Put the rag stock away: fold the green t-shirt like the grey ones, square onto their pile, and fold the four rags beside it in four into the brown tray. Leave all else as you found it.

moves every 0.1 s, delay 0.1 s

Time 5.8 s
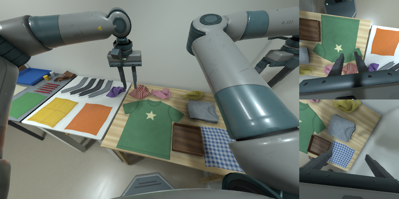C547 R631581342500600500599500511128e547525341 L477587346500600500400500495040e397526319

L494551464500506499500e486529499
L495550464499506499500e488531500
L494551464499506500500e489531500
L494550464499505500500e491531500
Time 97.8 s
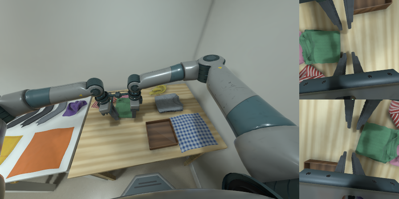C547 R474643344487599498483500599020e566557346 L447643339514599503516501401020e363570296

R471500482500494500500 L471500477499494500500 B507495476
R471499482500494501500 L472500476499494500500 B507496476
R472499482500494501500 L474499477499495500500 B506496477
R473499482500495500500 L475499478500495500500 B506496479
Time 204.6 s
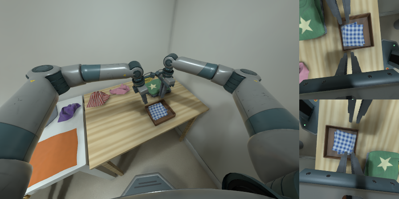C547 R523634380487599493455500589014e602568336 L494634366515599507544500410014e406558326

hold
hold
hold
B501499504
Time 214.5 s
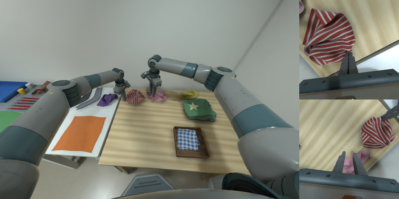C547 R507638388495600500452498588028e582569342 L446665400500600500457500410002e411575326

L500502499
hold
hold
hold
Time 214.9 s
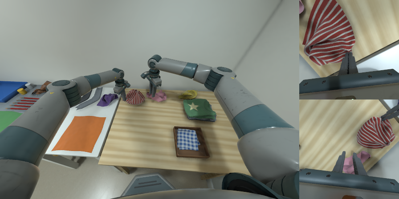C547 R507638388495600500452498588028e582569342 L446665400500600500457500410002e411575326

hold
hold
L500501498
hold
hold
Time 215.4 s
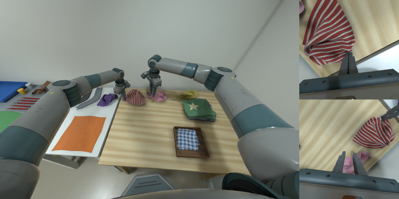C547 R507638388495600500452498588028e582569342 L446665400500600500457500410002e411575326

hold
R500499498500501501500 L500499497
R501498496500502501500 L500495496
R502497494500503501500 L500489493
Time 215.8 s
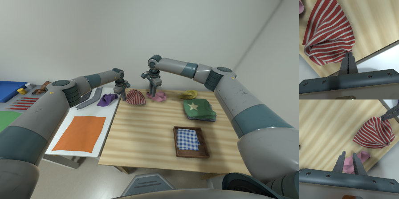C547 R507638388495600500453497588028e582569342 L446665400500600500457500410002e411575325

R502495491500504501500 L500482491500499500500
R503493488500505502500 L500474488500498500500
R503492486500506503500 L500469486
R503491484500507504500 L500463484499497500500
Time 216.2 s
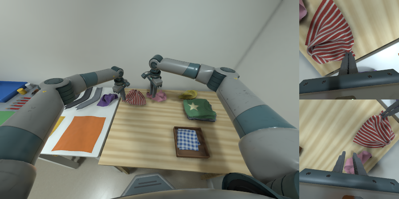C547 R508637385493600500457497590028e585569341 L447660397500600501458500409002e406572324

R503491484500508504500e515499496 L501461482499497500500
R502492483499508504500e514499496 L501459481499497500500
R502492483499508505500 L501459481499497499500
R501493483499507505500 L500459481499496499500
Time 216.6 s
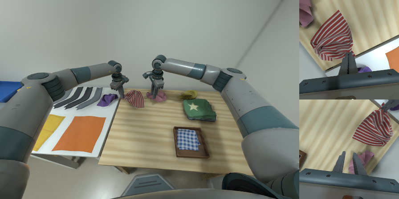C547 R508634380488599501466495594028e591569340 L447647392500600500461500408002e399564323

R500493484499507506500 L501460481499495500500
R499493485499507506500 L501460481500495500500
R499493485499507507500 L502460480500495500500
R500494485499506507500 L501460480500495500500
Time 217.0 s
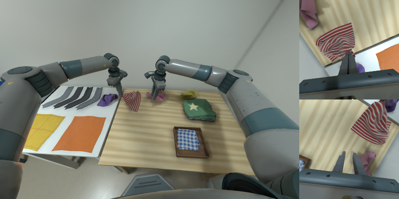C547 R508632375482598502475494597028e597570338 L447633386500600501466501406002e393557321

R499494485499506508500 L501459480499495500500
R499494486499506508500 L501460480499494500500
R499494486498506508500 L502459480499494500500
R500495486498506508500 L502460480499494500500
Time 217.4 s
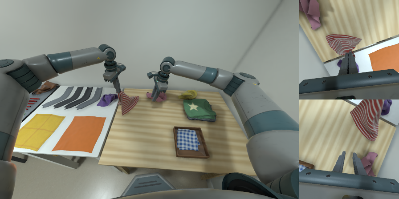C547 R508631371473596503483493598028e603572335 L447620379500600500472500404002e388549318

R500494486498505508500 L502460480500495500500
R499494487499505508500 L502460480500495500500
R499494488498505508500 L502460480500495500500
R499494489498505508500 L502459481499495500500e497476494
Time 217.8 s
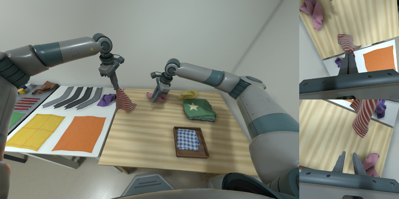C547 R508629366464593503489493599028e609574332 L448606373500600501478501402002e385542315

R498493489498505508500 L503460481499495500500
R497493489498505508500 L504459481499495500500
R497493489498504508500 L505460480500495500500
R497493490498504508500 L505460481500495500500
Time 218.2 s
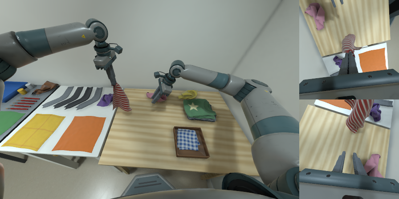C547 R507627363456590503496495600028e614576328 L449593367500600500484500401002e383534313

R497494490499504508500 L505460481500495500500
R496494491499504508500 L504462482499495500500
R496494492499503507500 L505465483499496500500
R496495494499502506500 L504469485499497500500
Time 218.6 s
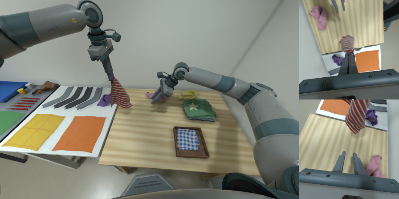C547 R506625360448585504501496600028e618579325 L451580361500600500490500401002e383527311

R496496495499502505500 L504475488500498500500
R497497496499502504500 L502481491500498500500
R498497497 L502487493
hold
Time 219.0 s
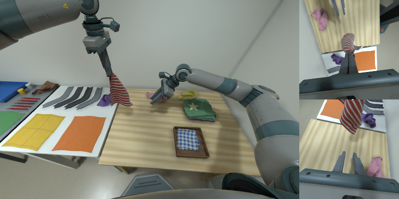C547 R505624359443582504504497600028e620580323 L452572357500600500493500400002e383522310

hold
hold
R500499499
hold
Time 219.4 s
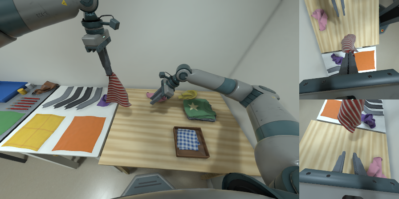C547 R505624359443582504504498600028e621581323 L452570357500600500493500400002e384521309

hold
hold
hold
hold
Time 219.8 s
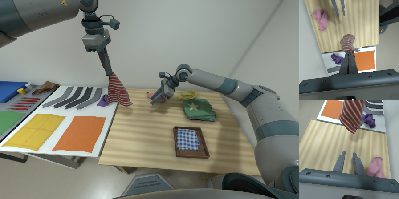C547 R505624359443582504504498600028e621581323 L452570357500600500493500400002e384521309

L499499498
hold
hold
hold
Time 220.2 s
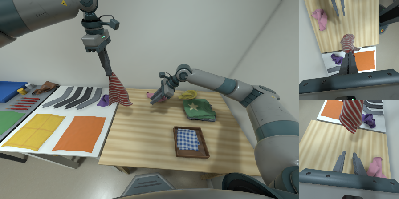C547 R505624359443582504504498600028e621581323 L452570357500600500493500400002e383521309

hold
hold
hold
hold
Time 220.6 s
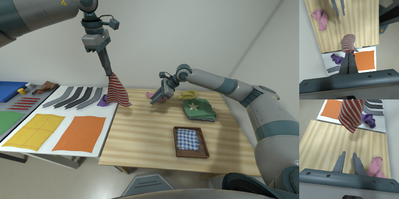C547 R505624359443582504504498600028e621581323 L452570357500600500493500400002e383521309

hold
hold
hold
hold
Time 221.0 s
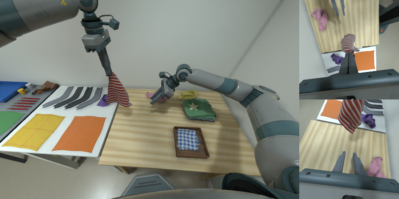C547 R505624359443582504504498600028e621581323 L452570357500600500493500400002e383521309

hold
hold
hold
hold
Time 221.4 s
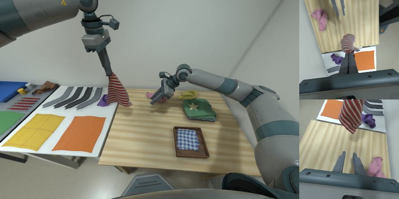C547 R505624359443582504504498600028e621581323 L452570357500600500493500400002e383521309

hold
hold
hold
R500499499500500500508 L500499499500499500500
R499498499500500501500 L500500499500498500500
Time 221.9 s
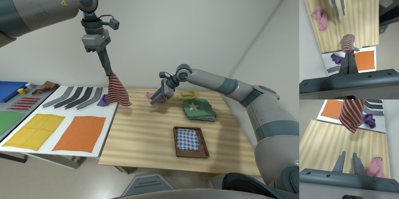C547 R505624359443582504504498600028e621581323 L452570357500600500493500400002e383521309

L499500499500496500500
R498497498500501502500 L499500499500494500500
R497495498500501502500 L499499499500491500500
R495494498500501503500 L499499499500487500500e501496499
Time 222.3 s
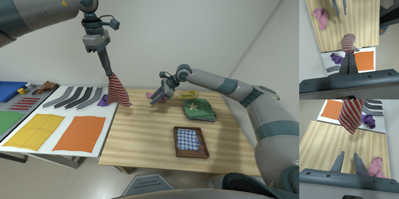C547 R505623359442581504504498600036e621581323 L452571357500600500497500400002e383521309

R494492498500501504500 L499499499501484500500
R493491498501502505500 L499500500501481500500
R493490498501502506500 L499500500501480500500
R493490498501502506500e502500498 L499500500500478500500
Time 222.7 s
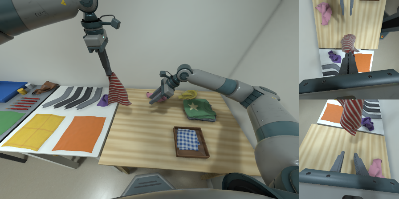C547 R503621358439579505506498600036e621581322 L452571357500600500514500401002e383519308

R493491499500502506500 L499500500500478500500
R493491499500502506500 L499500500500478500500
R493490498500502506500 L499500500500478500500
R492490498500501506500 L499500499500478500500
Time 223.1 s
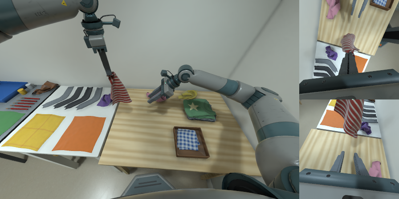C547 R501618358434575507509498600036e623582321 L451571358500600500539500408002e383518308

R493490498500501506500 L499500499500478500500
R492491498501502506500 L499501499500479500500
R493490498501502506500 L499501500501479500500
R493490498501502506500 L499500500501478500500
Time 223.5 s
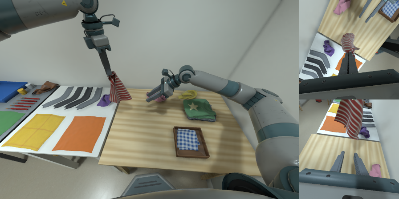C547 R498615358429570508510499599036e623583320 L451572358500600500561500421002e383517308

R493490498500502506500 L499500500501478500500
R492491498500502505500 L499499499500478500500e502495499
R492491498500501506500 L499500499500478500500
R492490498500501506500 L499500500500478500500
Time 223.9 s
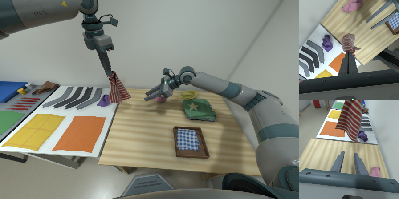C547 R496612358425565511513499599036e624584319 L451572358500600500579500439002e383516307

R493490498500501506500 L499501500500478500500
R493490498500502506500 L499500500500479500500
R493490498500502506500 L499500499500479500500
R492490498500502506500 L499500499500478500500
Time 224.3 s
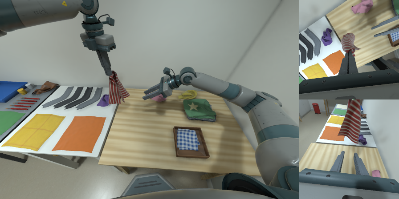C547 R493609358421560512514500599036e624586318 L450572359500600500592500462002e384514307

R493490498500501506500 L499500499501478500500
R492490498500501506500 L499500500501478500500
R493491498500501506500 L499500500500479500500e502495499
R492491498500501506500 L498500500500478500500
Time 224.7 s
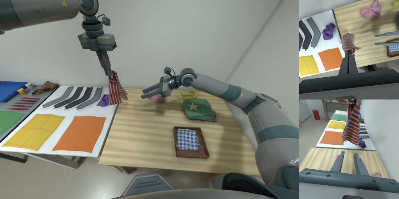C547 R491606357417554513516501599036e624588318 L450573359500600500599500486002e384513306

R493491498500502506500 L498500500500478500500
R492490498500502506500 L499500500501478500500
R493490498500501506500 L499500500500479500500
R493490498500501505500 L499500499500480500500
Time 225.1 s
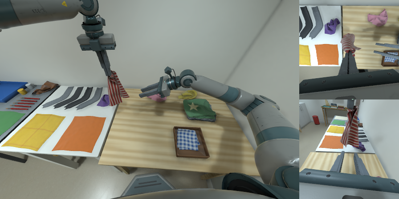C547 R488603357414548515518503598036e624590317 L450573359500600500599500512002e384511305

R493491499500501505500 L499500499500481500500
R494493498500501504500 L499500499500483500500
R495494498500501504500 L499500499500486500500
R496495498 L499499499500490500500
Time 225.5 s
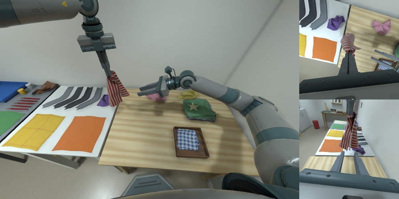C547 R486601357411543516519504598036e623591317 L449573359500600500594500535002e384510305

R497496499500500502500 L500499499500493500500
hold
hold
hold
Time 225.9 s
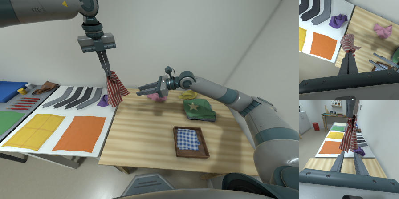C547 R485600357410541516519504598036e623592317 L449573360500600500590501544002e384510305

R500499498
hold
hold
hold
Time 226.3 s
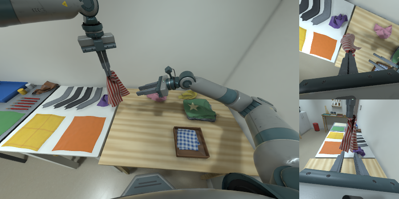C547 R485600357410540516519504598036e623592316 L449573360500600500590501544002e384510305

hold
hold
hold
hold
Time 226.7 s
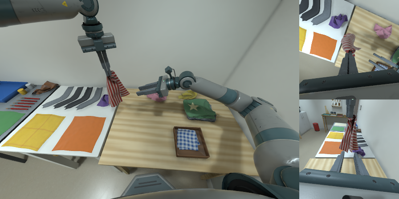C547 R485600357410540516519504598036e623592316 L449573360500600500590500544002e384510305

hold
hold
hold
hold
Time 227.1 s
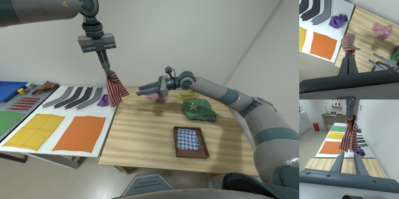C547 R485600357410540516519504598036e623592316 L449573360500600500590500544002e384510305

hold
hold
hold
hold
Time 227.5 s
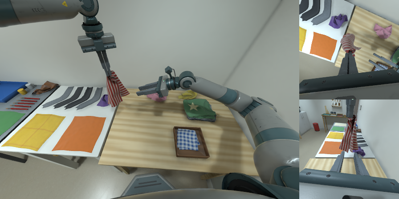C547 R485600357410540516519504598036e623592316 L449573360500600500590500544002e384510305

R498500500
R497501501
R494503502
R492504503
R489506504
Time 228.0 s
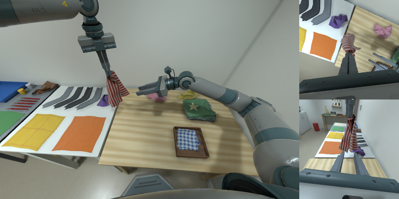C547 R484600358410540516519504598036e622593317 L449573360500600500590501544002e384510305

R487507505500501500500
R484508506
R482509506
R482509506
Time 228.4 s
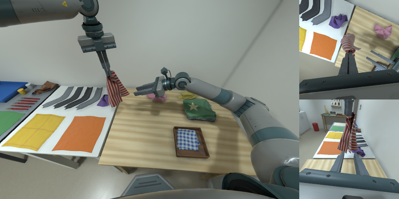C547 R480603360410540516519504598036e618595319 L449573360500600500590501544002e384510305

R481509505
R481508504
R481508503
R482508503
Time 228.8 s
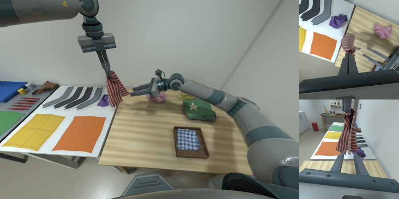C547 R474606362410540516519505598036e612598321 L449573360500600500590501544002e384510305

R482508502
R485507502
R487505500501500500500
R491503500
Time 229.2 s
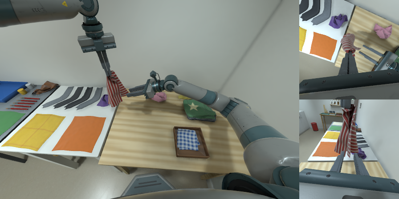C547 R468609363410540516519505598036e606600323 L449573359500600500590500544002e385510305

R493501499
hold
hold
R500499499
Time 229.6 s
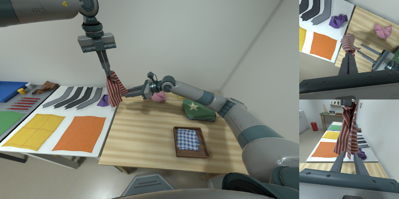C547 R465610363410540516519504598036e604601324 L449573359500600500590500544002e385510305

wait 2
R500499499500500500494
hold
R500499499500500500494
hold
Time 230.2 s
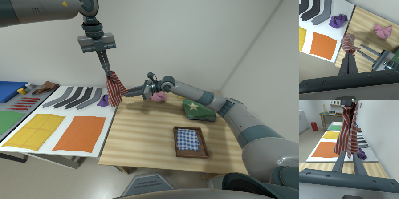C547 R465610363410540516520504598025e604601324 L449573359500600500590500544002e385510305

R500499499500500500494
hold
R500499499500500500494
hold
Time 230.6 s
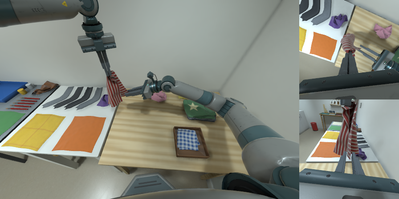C547 R465610364410540516520504598013e604601324 L449573359500600500590500544002e384510305

R500499498500500500495
hold
R500499498500500500497
hold
